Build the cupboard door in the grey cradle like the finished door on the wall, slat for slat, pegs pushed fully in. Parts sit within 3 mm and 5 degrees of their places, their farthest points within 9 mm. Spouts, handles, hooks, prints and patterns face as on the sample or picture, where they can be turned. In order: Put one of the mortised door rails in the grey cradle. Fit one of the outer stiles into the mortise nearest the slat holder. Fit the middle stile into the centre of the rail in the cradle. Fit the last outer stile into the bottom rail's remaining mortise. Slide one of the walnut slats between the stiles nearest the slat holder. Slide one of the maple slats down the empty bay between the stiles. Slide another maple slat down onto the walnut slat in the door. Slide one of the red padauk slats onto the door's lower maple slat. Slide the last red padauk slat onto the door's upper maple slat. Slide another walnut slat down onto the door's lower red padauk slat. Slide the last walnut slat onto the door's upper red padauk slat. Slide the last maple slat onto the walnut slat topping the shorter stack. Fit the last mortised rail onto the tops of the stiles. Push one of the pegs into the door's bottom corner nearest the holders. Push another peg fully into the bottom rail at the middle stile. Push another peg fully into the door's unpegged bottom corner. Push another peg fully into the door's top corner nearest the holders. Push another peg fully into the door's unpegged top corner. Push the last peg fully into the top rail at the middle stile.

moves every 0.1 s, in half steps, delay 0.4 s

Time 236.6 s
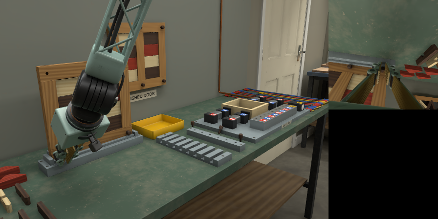C516 R421591446452571551427500431014e523430395

R492500508
R494498506
R498498502500500502500
R500498500
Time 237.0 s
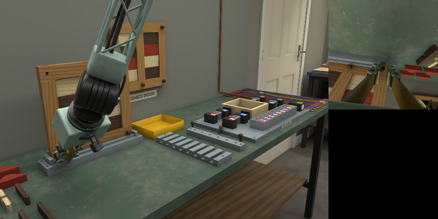C516 R421591446452571551427500432014e523430395

hold
hold
R500498502502500500511
hold
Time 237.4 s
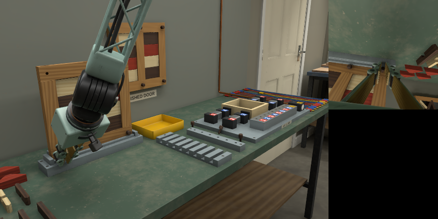C516 R421591446452572551427500431014e523430395

hold
hold
hold
hold
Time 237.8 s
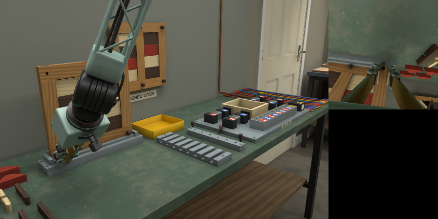C516 R421591446452571551427500431018e523430395

R504502494
R513502485500500502500
R517500481502500502500
R515500483502500502500
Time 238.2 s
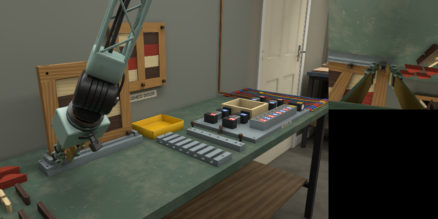C516 R421591446452571551427500431025e523430395

R510502491
hold
hold
hold
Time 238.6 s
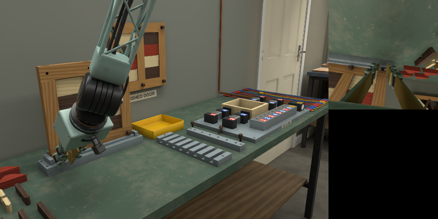C516 R424591443451570552428500431025e523429393

R500500500502500500483
hold
hold
hold
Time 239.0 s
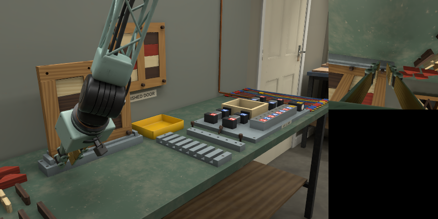C516 R424591442451570552427500431025e523429393

hold
hold
R498500504
R492500510
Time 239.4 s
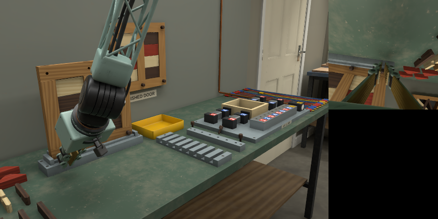C516 R424591442451569552427500431007e523429392

R485502515
R483502517
R481498519
R479500525
R477500527
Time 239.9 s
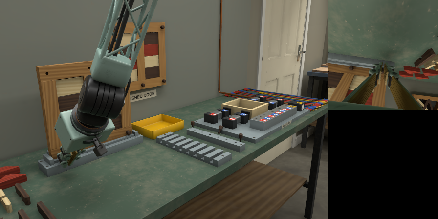C516 R423591444451569552427500431007e523430393

R477502527
R479502523
R479500521502502502500
R477502523
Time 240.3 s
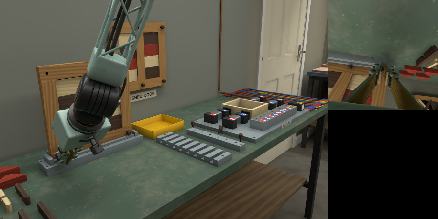C516 R420591447451570552427500431007e522431395

R477502523502500502500
hold
hold
R494498508502500502523
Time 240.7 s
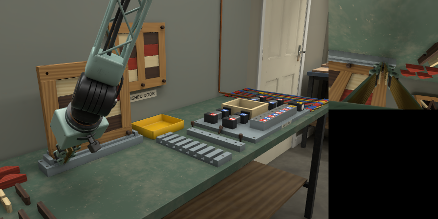C516 R419591447452570553427501432006e522432395

R512494491
R545490476498498500500
R578488466490496497500
R599484485482494493500
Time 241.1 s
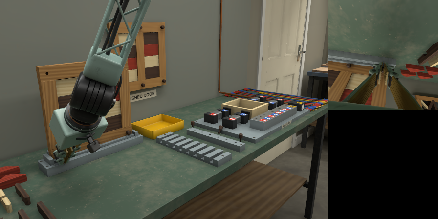C516 R419591447452570552427501432006e522432395

R610486512475494487500
R612490534469494484500
R612490542467494482500
R610492546467494482500
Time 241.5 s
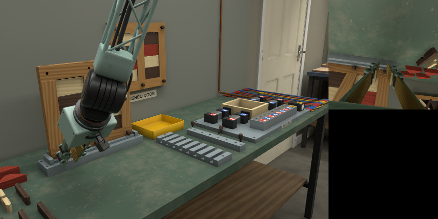C516 R430589443451572549428498431030e529422396

R610492546467496482500
R612492546467498482500
R614494544467498482500
R616496544469496480500
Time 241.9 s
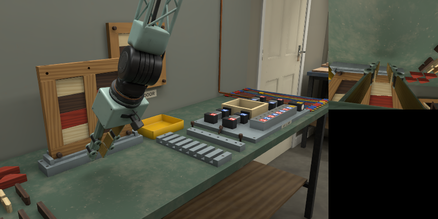C516 R453586449456584531431490428030e543409411

R618498544471498480500
R616496546471498479500
R614494546471498479500
R612492546473498477500
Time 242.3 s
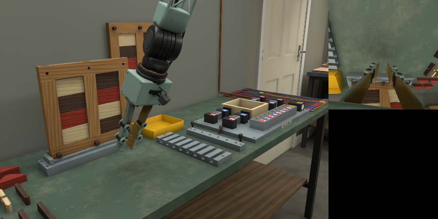C516 R475584458466593510431482430030e558401427

R610488544475498475500
R610490546475496473500
R608490546477496473500
R608490544477496471500
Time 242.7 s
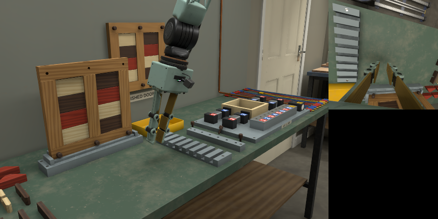C516 R498582468477597491430477433030e569399442

R608490544480494469500
R610492546480494465500
R610490544480494463500
R608490546480492461500
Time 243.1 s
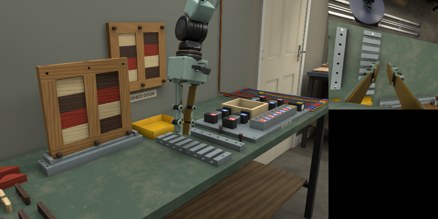C516 R524579478496596472427478435030e577401455

R606490543482492461500
R604496543484492459500
R598502541484492459500
R582516534486494463500
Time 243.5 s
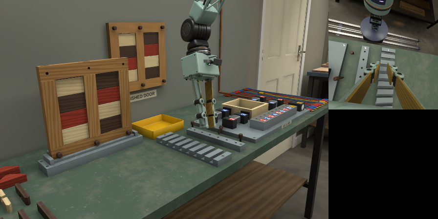C516 R546577487518589459426485435030e579408467

R567528527488494469500
R543532516493494480500
R520532507497496488500
R506522500
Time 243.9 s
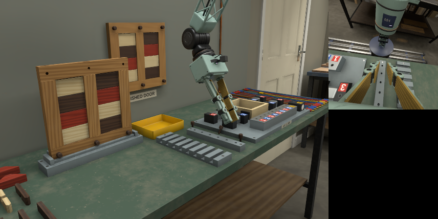C516 R564577495538579451425494434030e578420480

R500516502
hold
hold
hold
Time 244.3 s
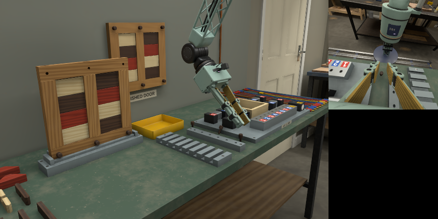C516 R572583498547571448426499433030e575429486

hold
R498516502
R498530502
R498536502500498498500
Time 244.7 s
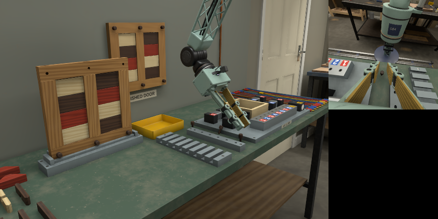C516 R572584498548571448427500432030e575430486

R500530500
R500520500
R500514500
hold
